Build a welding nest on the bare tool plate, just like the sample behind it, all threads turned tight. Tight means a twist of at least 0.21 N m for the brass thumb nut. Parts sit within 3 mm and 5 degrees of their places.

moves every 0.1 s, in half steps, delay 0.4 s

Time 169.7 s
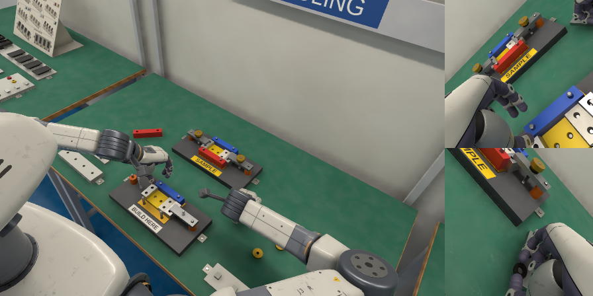C545 R524707384499600500537500593008t518530606i518563607m506543572r490540563l479539557e569634302 L458684404501600501424501436030t515475625i524430626m506430625r490459562l478461556e356634396

R446472488500458500500m500500497r500501498l500501498 L421484559500562500500
R435466486500444500500 L418484561500562500500r500501501
R428464484500436500500 L416486562500558500500
R428464484500432500500m500501499r499501499l500501499 L418486561500552500500
R430464482498432501500e499460516 L428496551501542502500e512498511
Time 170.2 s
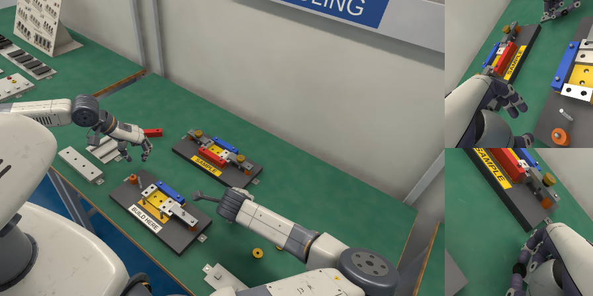C545 R517703383500600500524500597007t518530607i518562608m506543567r490540559l479539554e569633302 L438679420500600500402500480029t515475625i524431626m506431625r490459565l478461559e338626387

R431464484499432503500e495454525 L445506540501530502500e514500510
R427462485501434502500 L465510524501516502500e510502508
R423460483501434502500 Le505502504
R427472482500446500500 L497502502
R439488486500462500500
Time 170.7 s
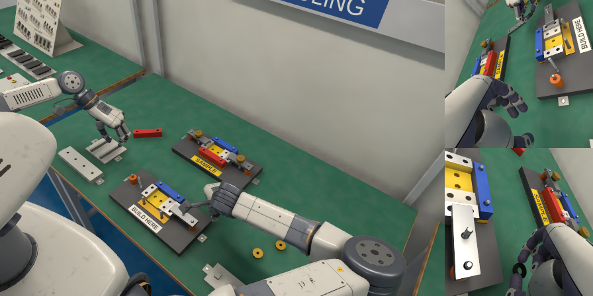C545 R500695379500600500472500596008t518530607i518562608m506544565r490542558l478541552e570625305 L418676434501600500403501525029t515475625i524432626m506431625r490460566l478461559e337626387

R463500492498480501500
R483502497
R497502499500498500500
hold
hold
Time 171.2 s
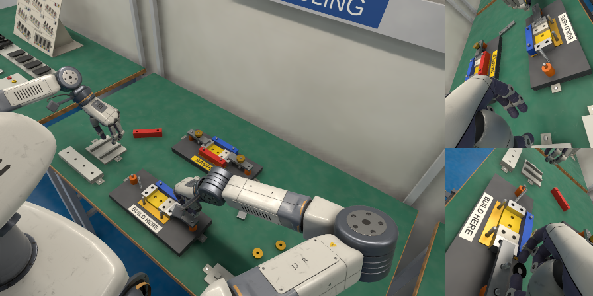C545 R483687375500600500431500572008t518530607i518562608m506544564r490542557l478541552e566616314 L414677437500600501405500532029t515475625i524432626m506431625r490460566l478461559e338626388

R499502498499500498500
R501502497498500497500
R498506497
R498510497
R498514497
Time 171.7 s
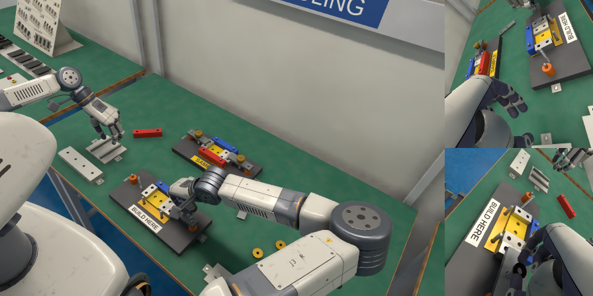C545 R481688375500600500428500569008t518530607i518562608m506544564r490542557l478541552e565616315 L414677437500600501405500532029t515475625i524432626m506431625r490460566l478461559e338626388

R500512500
R502508503
R505504504
R504504502
R501506502
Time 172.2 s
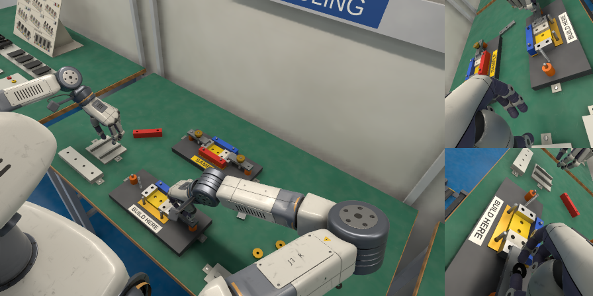C545 R481690374501600499428502569008t518530607i518562608m506544564r490542557l478541552e565617316 L414677437500600501405500532029t515475625i524432626m506431625r490460566l478461559e338626388

R500510500
R499510498
R499516498
R497520499
R498516501
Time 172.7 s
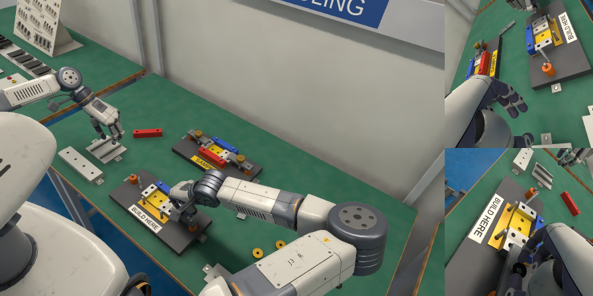C545 R481691374501600499428502569008t518530607i518562608m506544564r490542557l478541552e565618316 L414677437500600501405500532029t515475625i524432626m506431625r490460566l478461559e338626388

hold
R500502500
hold
hold
Rt500502499i500498499 L522504493t500503500i500497500m500497501
